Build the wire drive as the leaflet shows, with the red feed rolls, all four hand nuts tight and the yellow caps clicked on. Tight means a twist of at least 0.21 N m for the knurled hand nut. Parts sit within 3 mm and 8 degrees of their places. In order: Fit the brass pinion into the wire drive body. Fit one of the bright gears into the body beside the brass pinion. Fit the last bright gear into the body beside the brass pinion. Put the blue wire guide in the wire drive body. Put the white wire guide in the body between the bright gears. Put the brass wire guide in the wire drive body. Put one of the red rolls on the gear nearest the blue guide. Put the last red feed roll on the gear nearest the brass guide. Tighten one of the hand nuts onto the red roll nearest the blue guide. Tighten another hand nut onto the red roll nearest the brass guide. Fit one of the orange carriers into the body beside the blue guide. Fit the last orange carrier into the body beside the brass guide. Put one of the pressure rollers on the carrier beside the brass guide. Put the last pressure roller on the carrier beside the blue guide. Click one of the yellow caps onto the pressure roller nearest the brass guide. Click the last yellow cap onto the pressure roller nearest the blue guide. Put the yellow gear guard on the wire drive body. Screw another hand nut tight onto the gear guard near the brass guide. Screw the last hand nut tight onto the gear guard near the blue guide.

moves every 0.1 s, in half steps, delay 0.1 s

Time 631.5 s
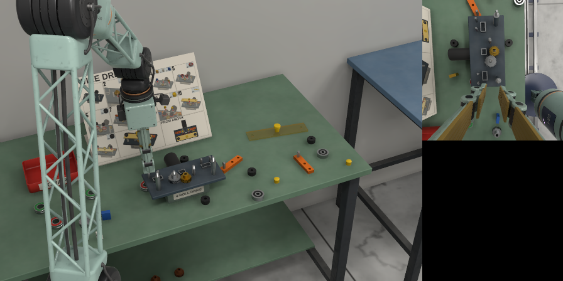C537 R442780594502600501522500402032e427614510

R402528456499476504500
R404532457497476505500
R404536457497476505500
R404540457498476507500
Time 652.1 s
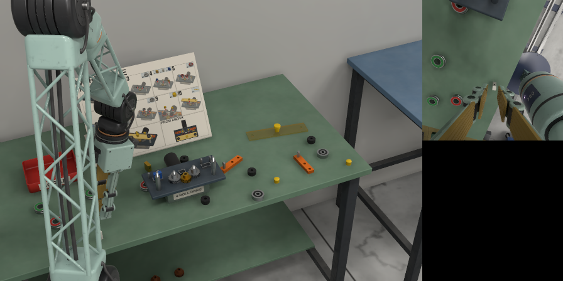C537 R413795562478596486554500416026e424614512

R492532490497498503497
R497516497
hold
R499500498500500500507
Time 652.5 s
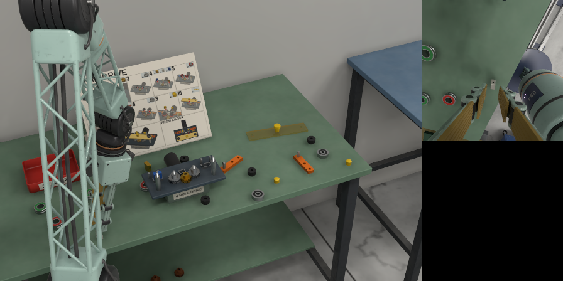C537 R410803559476596483556499417031e425616520

hold
hold
hold
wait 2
R500512500500494500494
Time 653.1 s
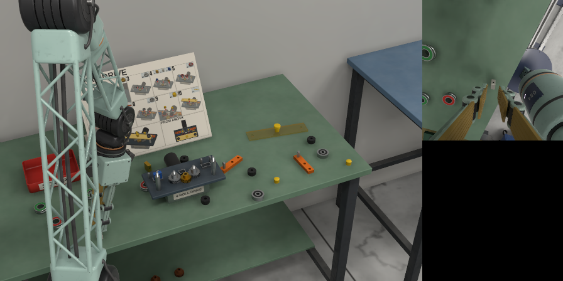C537 R410803559476596483556499417028e425616520

R501526502500488500500
R501532502500490500500
R502528499
R500518500
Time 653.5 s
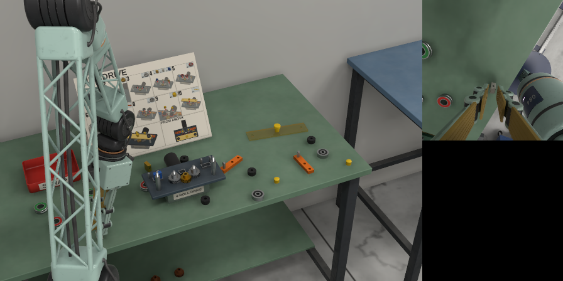C537 R410808559477596481561499421022e425619526

hold
hold
hold
R500500500500500500478
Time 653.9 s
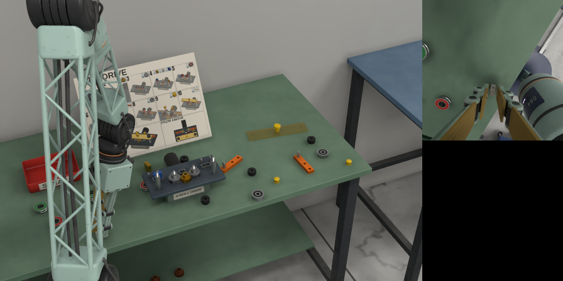C537 R410810559477596482561499421022e425620529

hold
hold
hold
hold
hold
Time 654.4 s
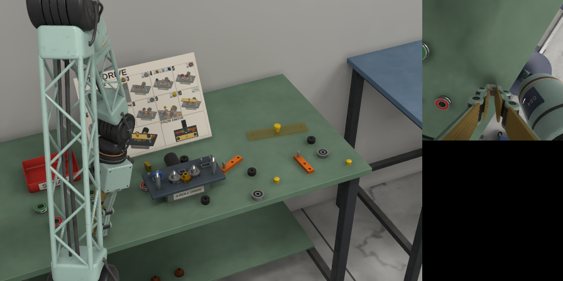C537 R410810559477596482561499421011e425620529

hold
hold
R500478500
R503454501
R508426506500502500500
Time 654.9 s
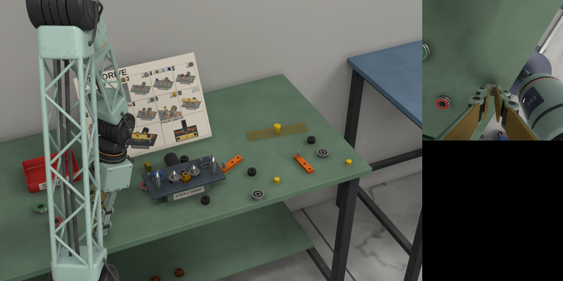C537 R410808559477596482561499421011e425619527

R518414515501504502500
R538418532498506501500
R556434551498508501500
R568446562496508501500
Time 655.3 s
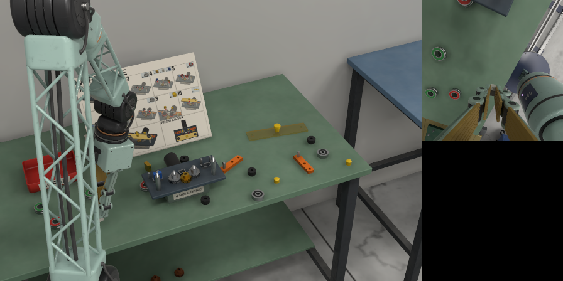C537 R414791562477596485559501419011e425613509

R573450563497508499500
R576458566499508496500
R576462566499508496500
R577468570499510498500
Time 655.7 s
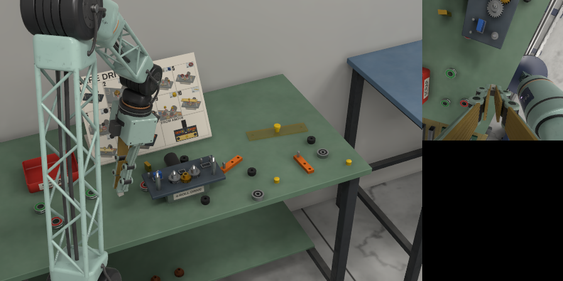C537 R430780576474595485553501415011e430614510

R578472572499510498500
R580480571499508498500
R580488571501508497500
R582498572501510497500
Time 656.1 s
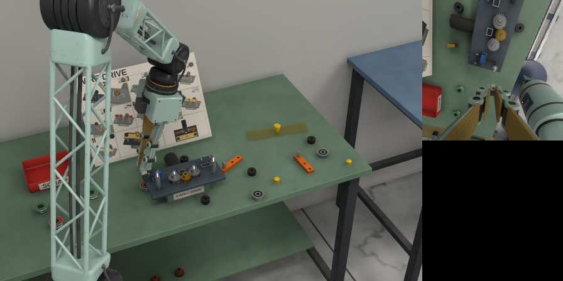C537 R446773591473595485547500412011e438617518

R580512573501510497500
R577534568501510497500
R567554558503510495500
R547566542503508495500
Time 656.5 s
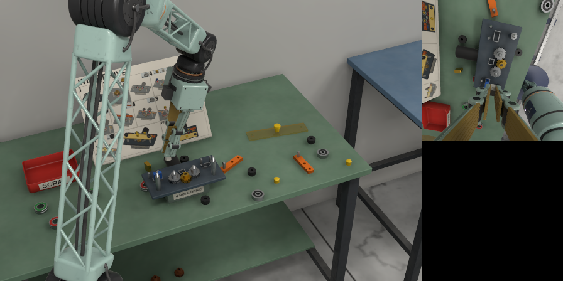C537 R463775606472595486541499409011e448623531

R527570525505508496500
R512558511
R505540503
R500520500
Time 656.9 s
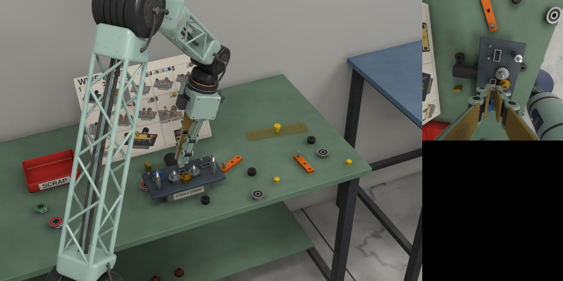C537 R470788612471595489537500407011e455630542

hold
R497500499499500498500
hold
R500502500
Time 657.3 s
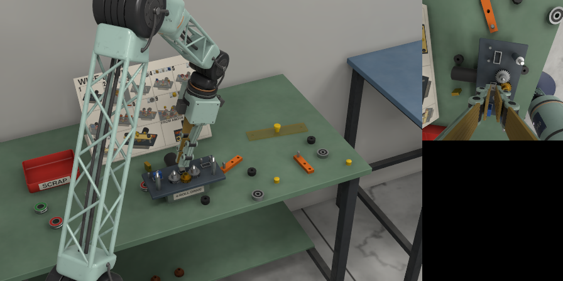C537 R470791612473596490536500407011e455630542

hold
hold
hold
R500502500
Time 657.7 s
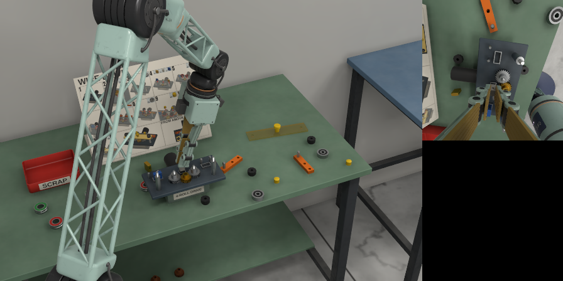C537 R470791612473596490536500407011e455630542

R500506500
R500508500
R500510500
R500510500
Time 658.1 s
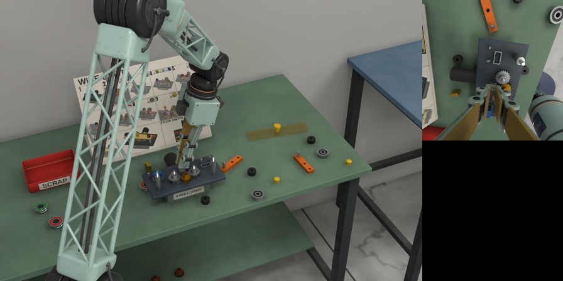C537 R470792612473596489536500407011e455631543

R500512500
R500510500
R500506500
R500500500
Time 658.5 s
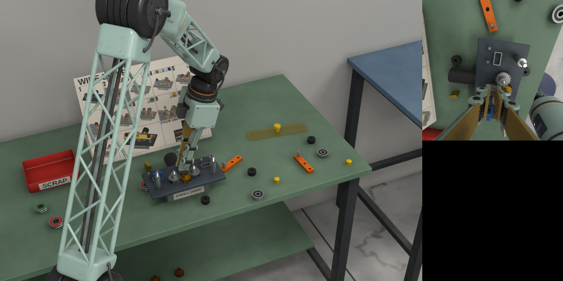C537 R470795612473596489536500407011e456631544

hold
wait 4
R500500500500500500515
R500500500500500500507
hold
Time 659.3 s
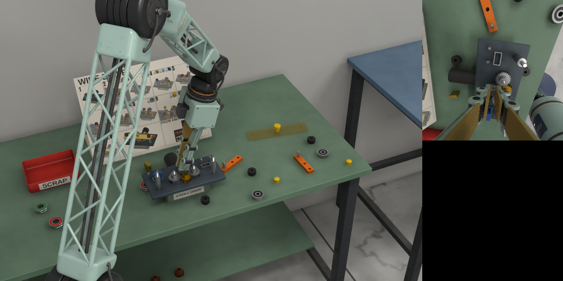C537 R470795612473596489536500407011e456631544

hold
hold
hold
R500476500
R499452503500502500500
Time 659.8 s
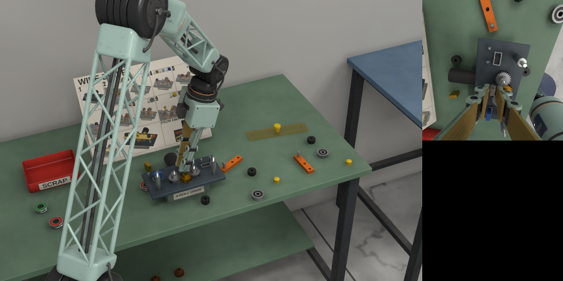C537 R470795612473596489536500407018e456631544

R490436508501512497500
R476442516502522493503
R461464527502536487500
R448494536503548482505
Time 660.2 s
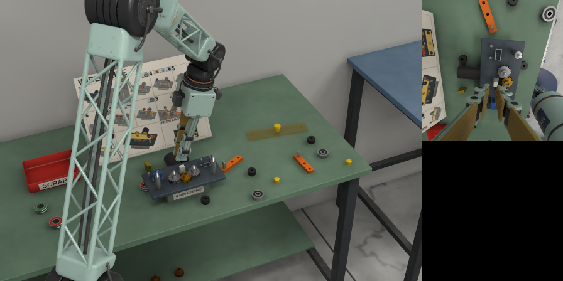C537 R468783614475596493528500404018e451626537

R447516538503554482500
R450516535501552483503
R454518534501550483500
R454520534499548484500
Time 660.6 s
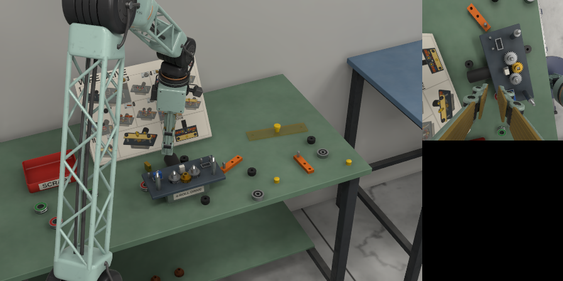C537 R457784621487599500491499400026e441624535

R457522531497546484500
R457526531495546485500
R459528528495546485500
R459532528493546485505
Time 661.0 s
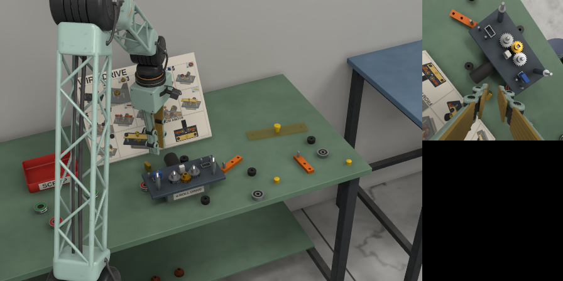C537 R448789628500600499456499410026e432626542

R459538528491548486500
R466542524490546489500
R475542519491542490497
R485538511494530494500
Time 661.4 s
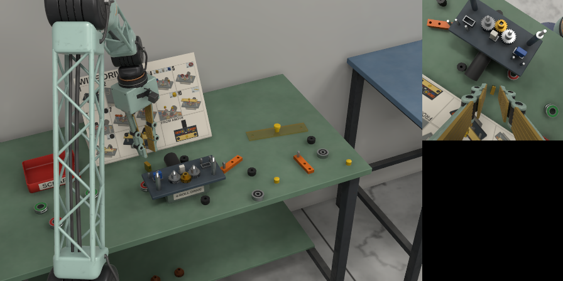C537 R439796634509599490428500431031e426633555

R493532504497514497500
R499520498500504500507
R500508500
hold
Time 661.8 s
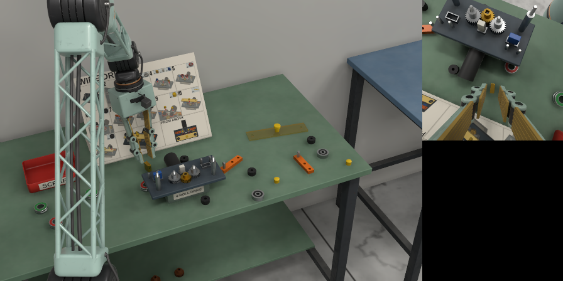C537 R437803635510598485419500442031e424638563

hold
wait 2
R498510501500496500494
R499522503500490500500
R499528503
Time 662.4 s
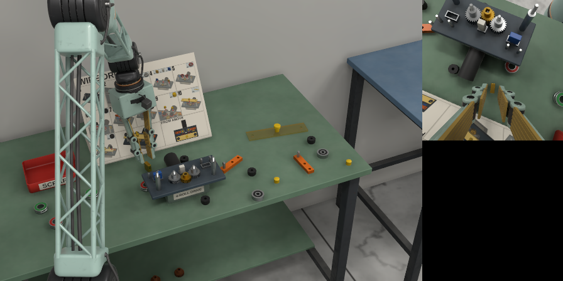C537 R437804635510598486419500441028e424638563

R500524500500496500504
R500514500
hold
hold
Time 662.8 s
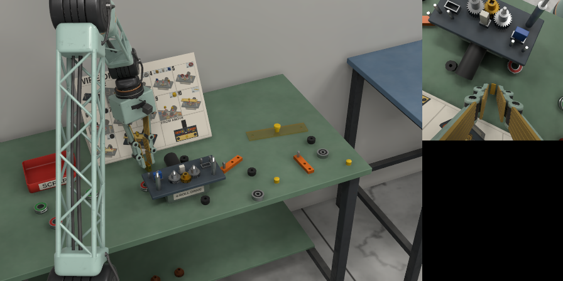C537 R437809635511598486422500438022e424640566

hold
hold
R500500500500500500478
hold
hold
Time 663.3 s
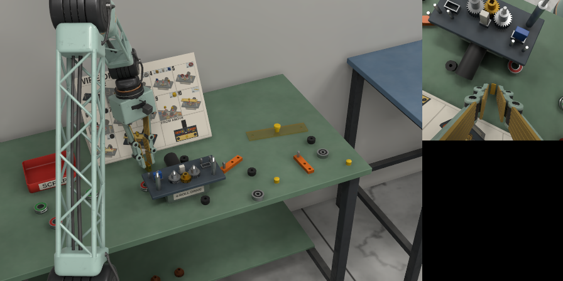C537 R437809635511598486422500438022e424640566

hold
hold
hold
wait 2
R500476500
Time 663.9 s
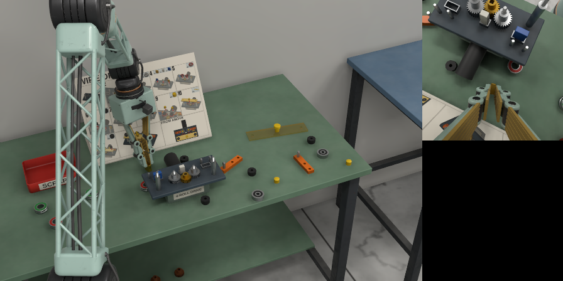C537 R437809635511598486422500438011e424640566

R500452500
R509424495500490500500
R525418492500476500500
R549428482500458500500
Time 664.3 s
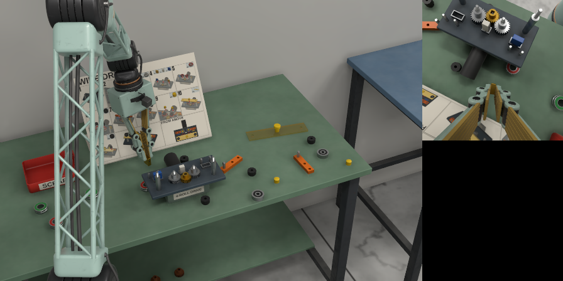C537 R438800635511599487424500435011e424636559

R571452473497444499500
R586470468497438499500
R588476467499436498500
R590482467499436496500
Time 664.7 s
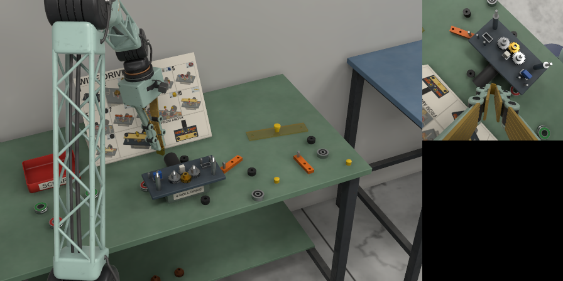C537 R451788630514599492453500412011e429628547

R588488467499438496500
R589496469499438496500
R586500468499440496500
R577508471501446496500
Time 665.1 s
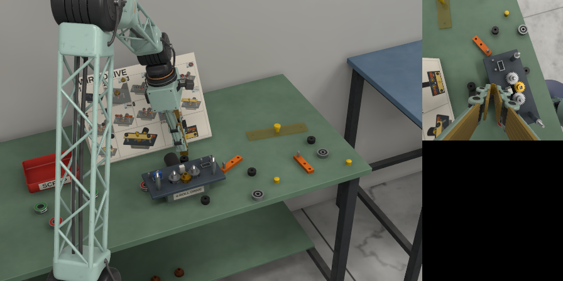C537 R470785623516599500500500400011e436624537

R565514475501452496500
R543522484499468496500
R521526493499486498500
R506520498499496498500
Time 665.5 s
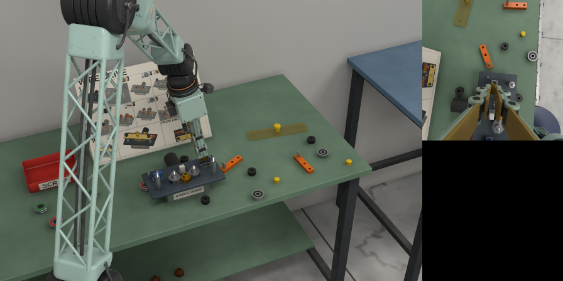C537 R484788618515599506534501406011e442623532

R502508499
hold
hold
R500502500
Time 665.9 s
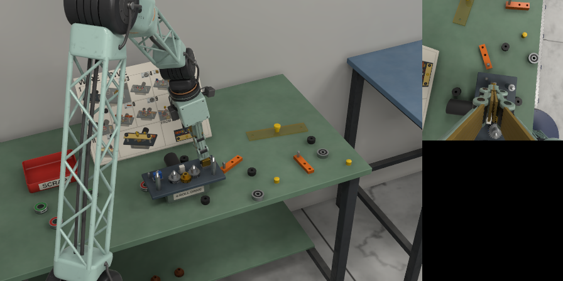C537 R485790618516599506535500406000e443623534

hold
hold
hold
R500502500
R500506500
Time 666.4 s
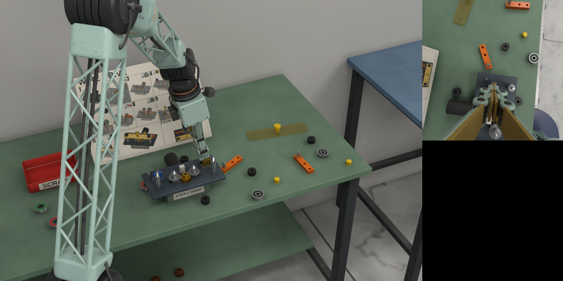C537 R485790618516599506535500406000e443624534

R500510500
R500510500
R500510500
R500502500
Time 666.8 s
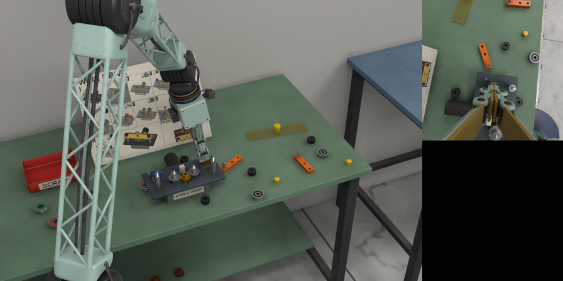C537 R485792618516599506535500406000e443624535

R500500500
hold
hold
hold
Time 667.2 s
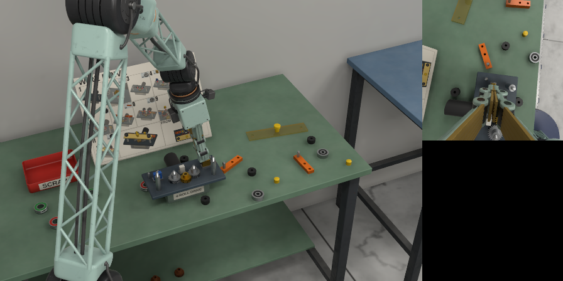C537 R485792618516599506535500406000e443624535

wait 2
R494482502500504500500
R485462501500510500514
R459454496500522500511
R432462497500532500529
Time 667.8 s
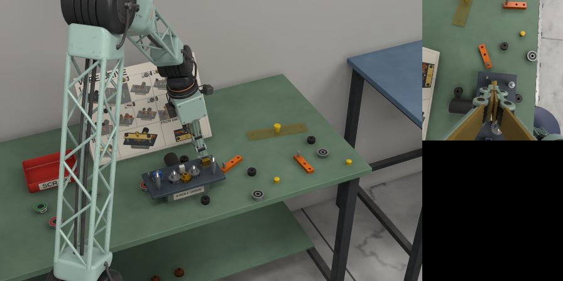C537 R483787617516598506530501405002e442623533

R415476498498536501500
R408488496498538501533
R406504497498538501500
R406510495499538503518
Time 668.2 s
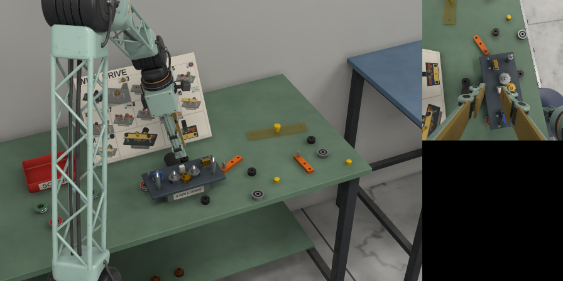C537 R465782617518598501503501400046e433620529

R410522494499538504500
R412530493499538504500
R416544494499538504500
R426552492499536504500
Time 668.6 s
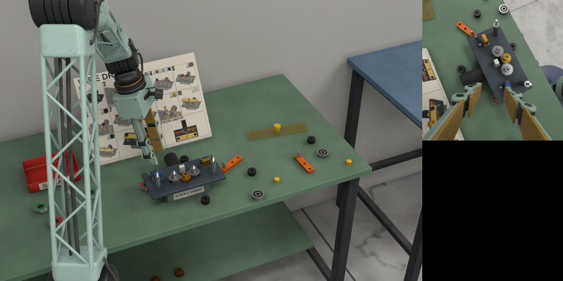C537 R446787616519598496475501403058e425621533

R448560494499534504500
R468562493499528504500
R488552495499518504500
R498536494
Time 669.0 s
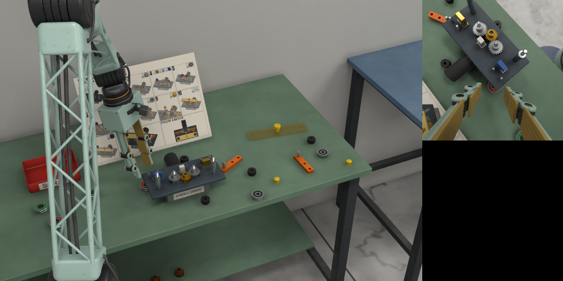C537 R436799615517598492453501412058e420626543

R501520497
R500508500501500502500
hold
hold
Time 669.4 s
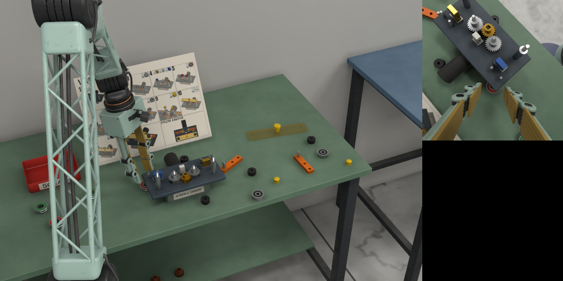C537 R436803614516598492452500412058e421628547

hold
R501514497500500500495
R503528495500500500494
R505538496
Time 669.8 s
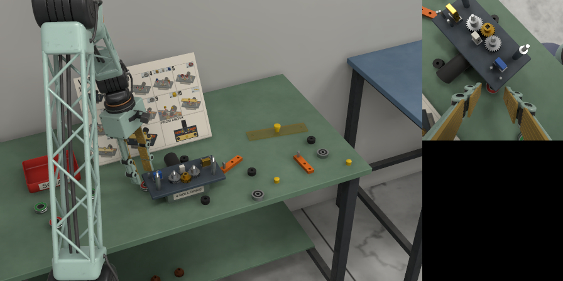C537 R436805614516598492452500412057e421628547

R506536494
R505532496
R503522497
R502510499
